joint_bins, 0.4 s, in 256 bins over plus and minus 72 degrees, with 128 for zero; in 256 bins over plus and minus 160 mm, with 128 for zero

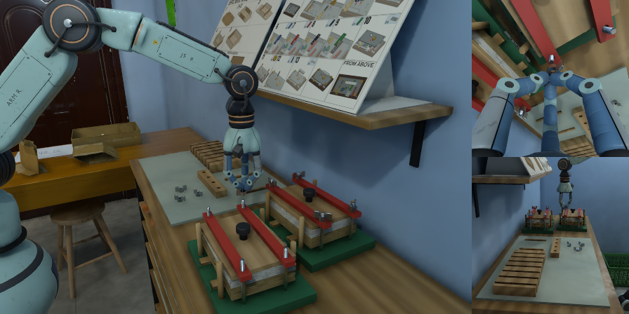R joints 34 30 80 4 63 -135, 457 -319 160, -1 -2 -100, -17 98 -2, 1, tips 0 -10 146, 7 4 145, -7 4 146. Torso joints 268. Base. Camera -61 -865 513, 63 69 -35, 73 -68 -4

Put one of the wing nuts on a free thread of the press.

129 129 129 128 126 127 0 128 128 128 128 128 128 128 128 128 128 128 128 128
